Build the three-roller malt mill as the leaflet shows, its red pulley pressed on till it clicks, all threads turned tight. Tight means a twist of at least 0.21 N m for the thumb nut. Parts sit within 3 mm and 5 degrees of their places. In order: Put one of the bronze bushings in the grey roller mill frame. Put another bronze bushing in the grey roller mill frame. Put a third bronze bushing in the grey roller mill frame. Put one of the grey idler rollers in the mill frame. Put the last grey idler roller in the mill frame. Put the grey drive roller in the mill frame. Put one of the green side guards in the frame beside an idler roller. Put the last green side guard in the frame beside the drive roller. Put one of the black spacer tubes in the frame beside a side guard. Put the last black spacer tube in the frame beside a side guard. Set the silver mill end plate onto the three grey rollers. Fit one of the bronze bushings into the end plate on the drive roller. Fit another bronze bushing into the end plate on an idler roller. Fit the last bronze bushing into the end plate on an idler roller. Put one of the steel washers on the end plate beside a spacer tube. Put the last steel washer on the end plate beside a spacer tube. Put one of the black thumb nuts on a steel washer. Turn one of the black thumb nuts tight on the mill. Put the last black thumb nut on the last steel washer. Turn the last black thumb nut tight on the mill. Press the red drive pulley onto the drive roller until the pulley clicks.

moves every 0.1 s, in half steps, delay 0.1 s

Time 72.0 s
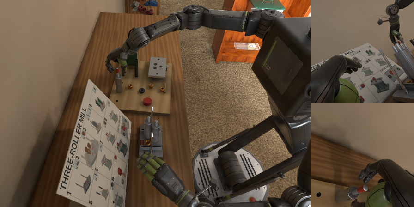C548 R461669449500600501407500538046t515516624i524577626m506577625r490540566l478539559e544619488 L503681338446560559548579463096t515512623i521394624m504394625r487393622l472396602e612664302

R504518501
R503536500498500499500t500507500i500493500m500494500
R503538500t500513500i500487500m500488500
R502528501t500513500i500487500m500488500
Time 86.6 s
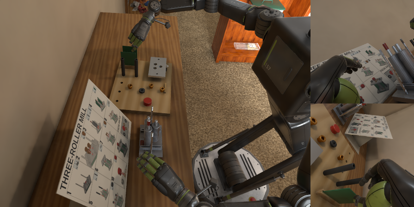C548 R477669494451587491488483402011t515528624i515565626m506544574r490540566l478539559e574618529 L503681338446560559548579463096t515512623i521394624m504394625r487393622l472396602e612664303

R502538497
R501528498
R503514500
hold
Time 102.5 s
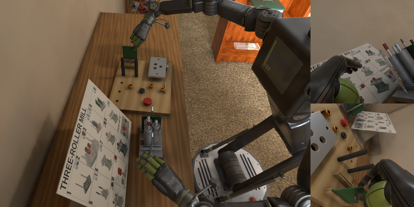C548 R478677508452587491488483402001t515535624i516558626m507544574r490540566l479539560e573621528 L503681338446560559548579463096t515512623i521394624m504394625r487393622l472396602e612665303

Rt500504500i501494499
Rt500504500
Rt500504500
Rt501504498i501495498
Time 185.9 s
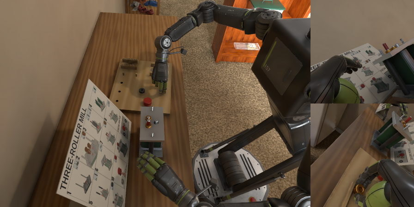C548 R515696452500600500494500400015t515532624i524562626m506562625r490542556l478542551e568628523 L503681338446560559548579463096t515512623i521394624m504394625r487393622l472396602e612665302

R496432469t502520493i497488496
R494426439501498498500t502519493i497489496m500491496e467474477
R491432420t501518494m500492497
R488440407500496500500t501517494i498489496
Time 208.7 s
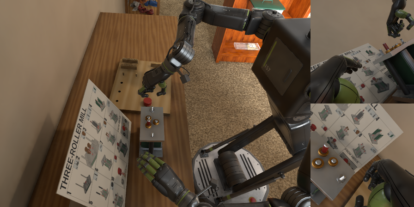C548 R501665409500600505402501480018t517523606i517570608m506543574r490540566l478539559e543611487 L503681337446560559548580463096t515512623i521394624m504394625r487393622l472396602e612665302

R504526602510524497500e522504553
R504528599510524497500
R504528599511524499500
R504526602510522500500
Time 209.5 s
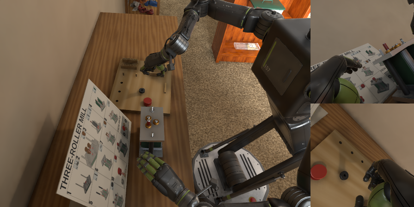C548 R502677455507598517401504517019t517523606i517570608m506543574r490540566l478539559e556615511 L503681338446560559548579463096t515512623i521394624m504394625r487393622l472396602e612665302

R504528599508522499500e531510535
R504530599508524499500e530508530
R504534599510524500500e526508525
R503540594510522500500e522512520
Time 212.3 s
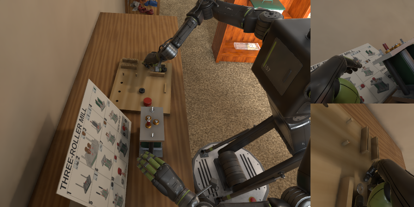C548 R503703494514595527412500547016t517525607i517569607m506543574r490540566l478539559e565623521 L503681338446560559548579463096t515512623i521394624m504394625r487393622l472396602e612665302

Rt500502500i500495500
hold
Rt500502500i500495500
Rt500503500i500496501
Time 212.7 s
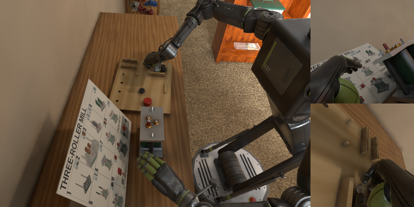C548 R503703494514595527412500547010t517529607i518564607m506543574r490540566l478539559e565623521 L503681338446560559548579463096t515512623i521394624m504394625r487393622l472396602e612665302

Ri500496501
Rt500503500i500496501
Rt500500499i500499499
Rt501503498i501497498m500500497r500500497l501500498
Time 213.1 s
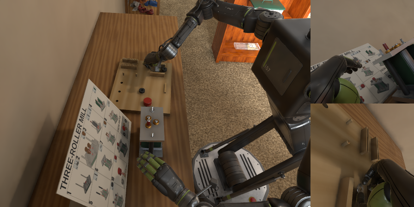C548 R503703494514595527412500547007t517530607i518562608m506543574r490540566l478539559e565623521 L503681338446560559548579463096t515512623i521394624m504394625r487393622l472396602e612665302

hold
Rt501504498i501496499m500500497r500500497l501500497
Rm500500497r500500497
Rm500500497r500500497l500500498
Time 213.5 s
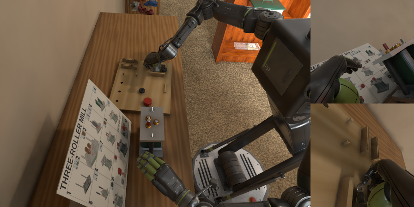C548 R503703494514595527412500547007t517531607i518562607m506543571r490540563l479539557e565623521 L503681338446560559548579463096t515512623i521394624m504394625r487393622l472396602e612665302

Rm500500497r500500497l500500498
hold
R503500500m500500497r500501498l500501498
R503490500
R503474500
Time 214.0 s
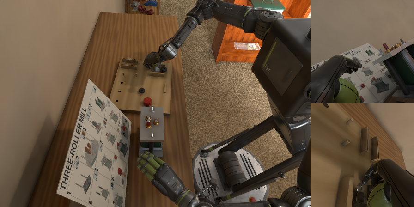C548 R503703494514595527412500547007t518531607i518562607m506543567r491540559l479540554e565623521 L503681338446560559548579463096t515512623i521394624m504394625r487393622l472396602e612665302

R502454497t500502499m500501499r499501499l500501499
R502442484500496500500t500501499i500496498m500501500r499502500
R502434458500488500500m500500501r499501501l500500501
R501432430500480500500m500500502e481476485
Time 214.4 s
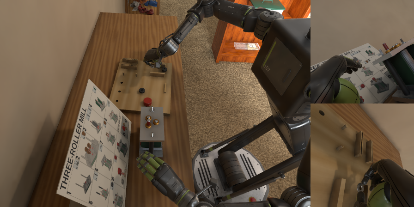C548 R503694493514595527411500546007t518531606i518562608m506544565r490541558l478541553e566620523 L503681338446560559548579463096t515512623i521394624m504394625r487393622l472396602e612665302

R500442409500474500500e466476469
R498454398501472498500
R499464393501470498500
R502472393500470500500
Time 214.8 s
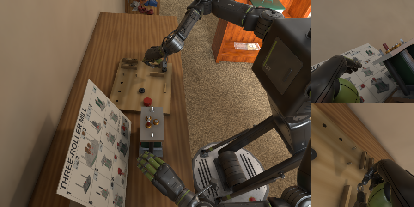C548 R502682474509595529404501529007t518531606i518562608m506544567r490542560l478541554e561615517 L503681338446560559548579463096t515512623i521394624m504394625r487393622l472396602e612665302

R501474394499470502500e459490448
R501474394500470500500
R501474394498468499500
R499472393497470500500
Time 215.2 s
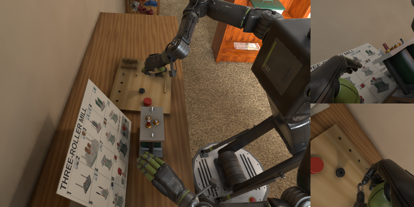C548 R502677451502595531400501506007t518531606i518562608m506544567r490542560l478541554e552614506 L503681338446560559549579463096t515512623i521394624m504394625r487393622l472396602e612665302

R501474394499470502500e466490433
R501474394500468500500e470486431
R500474396498468499500e474488429
R500474396497470500500e479488433
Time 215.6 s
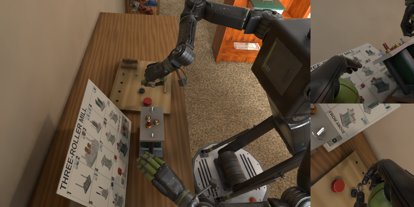C548 R502671427495595530402501482007t518531606i518562608m506544567r490542560l478541554e545611492 L503681337446560559548579463096t515512623i521394624m504394625r487393622l472396602e612665302

R501474397499470502500
R502474396500470500500
R500472396498470499500
R500474396497468500500e492492425
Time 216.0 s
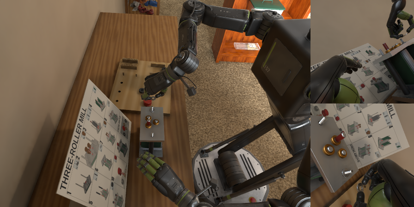C548 R502666403489595528408501460007t518531606i518562608m506544567r490542560l478541554e541609476 L503681337446560559548579463096t515512623i521394624m504394625r487393622l472396602e612666302

R501476397499468502500e496492426
R498478398499470502500e500496422
R500488399497470500500t499501499i501495497e504502422
R501498404497470500500t499502499
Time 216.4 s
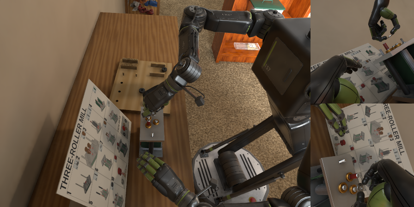C548 R501661379483595525420502439007t518531606i518562608m506544567r490542560l478541554e540608459 L503681337446560559549579464096t515512623i521394624m504394625r487393622l472396602e612665302

R501520437499480502500i501494497m500500499r500500499
R501530473499490502500l501500499
R501524496m500500498r500501498
R500508503t500502499i501496498m500500499r500501499
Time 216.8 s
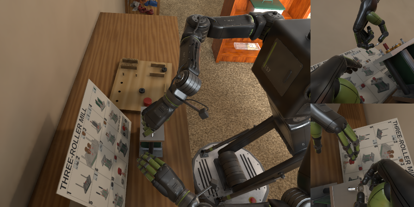C548 R501664364479595522431502428007t517530607i518562608m506544566r490541559l478541554e541611447 L503681337446560559548580463096t515512623i521394624m504394625r487393622l472396602e612665302

Rm500500501r500500501
Rl500500501
Rm500500502
Rr500500501l500500501
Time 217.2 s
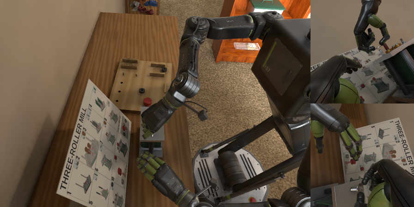C548 R501666364479595521431501427007t517530607i518561607m506544566r490542559l479541553e541611447 L503681337446560559548579463096t515512623i521394624m504394625r487393622l472396602e612665302

R501498506
R502498507
hold
hold
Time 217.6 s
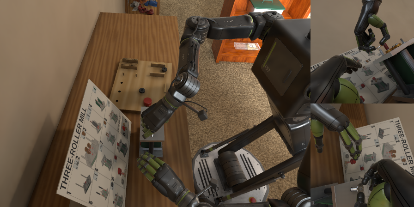C548 R501666364479596521431501428007t517530607i518561607m506544567r490542560l478541554e541611448 L503681337446560559548579463096t515512623i521394624m504394625r487393622l472396602e612665302

hold
R500500503
R499502502
R499504502
R502506501
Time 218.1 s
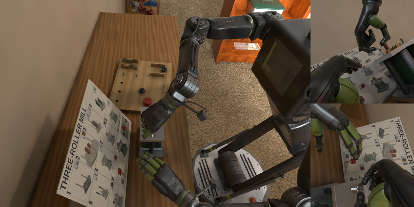C548 R500666364479596521431501428007t517530607i518561607m506544568r490542560l478541554e541612448 L503681337446560559548579463096t515512623i521394624m504394625r487393622l472396602e612665302

R502504504
R501502506
hold
R503502502
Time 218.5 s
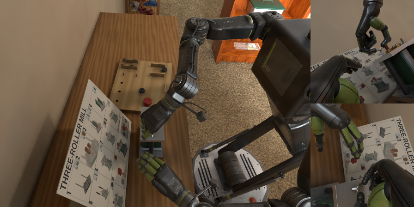C548 R500668365479596521431501428007t517530607i518561607m506544568r490542560l478541554e541613448 L503681337446560559548579463096t515512623i521394624m504394625r487393622l472396602e612665302

R504504501
R504504501
R502502501
hold
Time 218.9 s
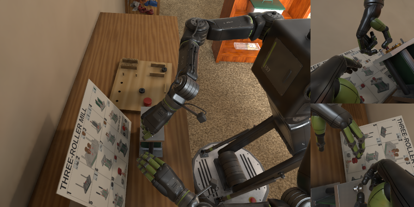C548 R500669364479596521431501428007t517530607i518561607m506544568r490542560l478541554e541613448 L503681337446560559548579463096t515512623i521394624m504394625r487393622l472396602e612665302

hold
Ri500497499
hold
R503504502
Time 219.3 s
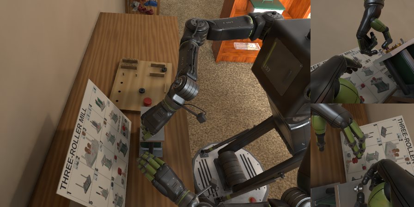C548 R500669364479595521431501428007t517530607i518561608m506544568r490542560l478541554e541613447 L503681337446560559548579463096t515512623i521394624m504394625r487393622l472396602e612665302

R503510502
R503512502
R503508502t500501499i500498499
R503504502i500499500
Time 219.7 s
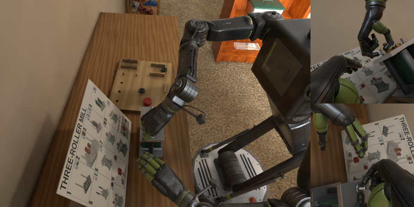C548 R500671364479596521431501428007t517530607i518561608m506544568r490542560l478541554e541615447 L503681337446560559548579463096t515512623i521394624m504394625r487393622l472396602e612665302

Rt500499500i500501500
Rt500496501i500503500
Rt500494501i500505500
Ri499506500m500500503r500500502l500500502
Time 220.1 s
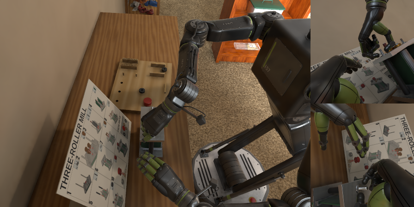C548 R501672364479596521431501427010t517528608i518563608m506544568r490542560l478541554e541615447 L503681337446560559548579463096t515512623i521394624m504394625r487393622l472396602e612665302

Rt500498499m500499505r500498503
Rm500499505r500498503l500500503
Ri500501500r500499503
Rm500500502
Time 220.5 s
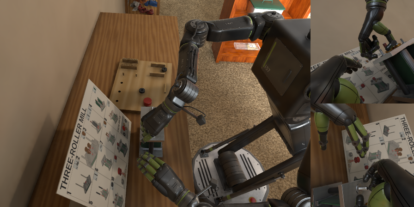C548 R501672364479596521431501427016t517525607i517569608m506543573r490540564l478540557e542615447 L503681337446560559548579463096t515512623i521394624m504394625r487393622l472396602e612665302

Rr500500502l500500501
R500498503
Rr500500501
R502496504l501499501
R503484502
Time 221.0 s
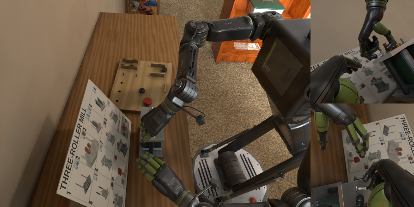C548 R500672364479596521431501428016t517525607i517569608m506543574r490540566l478540558e542615447 L503681337446560559548579463096t515512623i521394624m504394625r487393622l472396602e612665302

R502472501
R502468501l500499501
R503472502e500482497
R502482504e501486496
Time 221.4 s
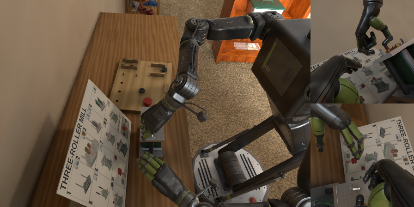C548 R500667364479596521431501427016t517525607i517569608m506543574r490540566l478539559e541613448 L503681337446560559548579463096t515512623i521394624m504394625r487393622l472396602e612665302

hold
hold
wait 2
Rt501498504i500504506m499500505
Rt501488513i500515515m499502521
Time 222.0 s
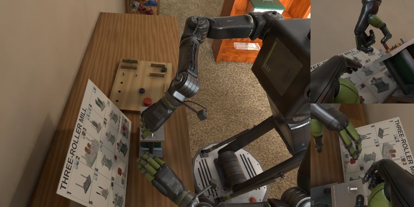C548 R500666364479595521431501428016t517525607i517569608m506543574r490540566l478539560e541611448 L503681337446560559548579463096t515512623i521394624m504394625r487393622l472396602e612665302

Rt500475517i502528516m498523542
Rt499468512i506530509m500555544
Rt499476504i505517502m501554528
Rt498488499i505506500m502538509
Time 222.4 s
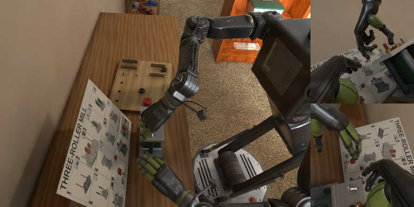C548 R500666364479595521431501428065t517501625i519597625m504565617r490540566l478539560e541611448 L503681337446560559548579463096t515512623i521394624m504394625r487393622l472396602e612665302

Rt498495498i502503499m501518500
Rt499498499
R502494504t499505501i500494501m500494500
R501480511t500517501i500485501m500489500
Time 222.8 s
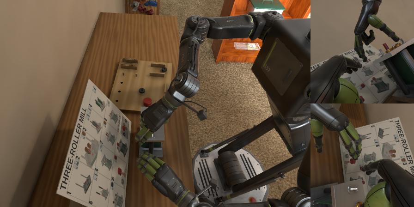C548 R500666364479595521431501428096t515489623i523605624m506605626r490540566l478539560e541611448 L503681337446560559548579463096t515512623i521394624m504394625r487393622l472396602e612665302

R500468523498504499500i500486501m500489500
R496476555495510496500t500512500i500489500m500489500
R491494587492514497500t500512500i500489500m500488500
R488510600491516495500t500513500i500489500m500488500e495506588
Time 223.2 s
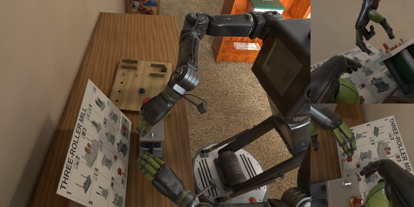C548 R500661370481596520429501430071t515505624i523590626m506593626r490540566l478539560e540609454 L503681337446560559548580464096t515512623i521394624m504394625r487393622l472396602e612665302

R488520600492516494500t500506500i500489500m500488500
R490524598492516494500t500503500i500495500m500495500
R491526597492516494500t500502500i500496500m500495500
R487526599492516494500t499501500m500499500e516516578
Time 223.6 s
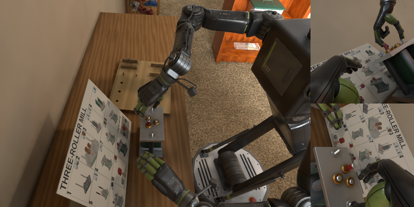C548 R497665391487598516421499439048t516514624i523577626m506578626r490540566l478539560e540612474 L503681338446560559548579463096t515512623i521394624m504394625r487393622l472396602e612665302

R488526597492516494500t500505499i500496499m500496499r500501498l501501498e521512577
R491526599494516495500t500502500i500499500m500498500r500501500l501500500e525512575
R491528599494516495500t500504500i500498500m500497500
R490528598492516494500t500500501i500502500m501500500r500500501
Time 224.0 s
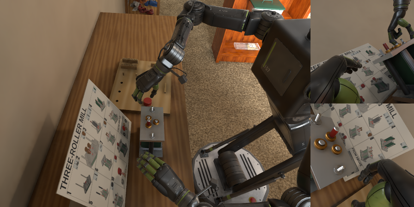C548 R494672412492599511414499450041t515518624i523574625m506575625r490541565l479539559e545615492 L503681337446560559548579463096t515512623i521394624m504394625r487393622l472396602e612666302

R488524597491516495500m500501500
R489530595491516495500t500499500m500501500
R490534594494516495500e536510551
R490540588494516495500e534508544
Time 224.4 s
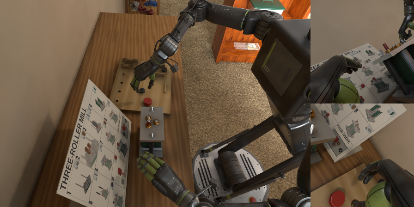C548 R492678434498600505408500461042t515518625i523575625m506575625r490541566l479539560e553619507 L503681338446560559548579463096t515512623i521394624m504394625r487393622l472396602e612666302

R491546577492512497500e530512536
R498548549497508498500
R500538520
R501522506
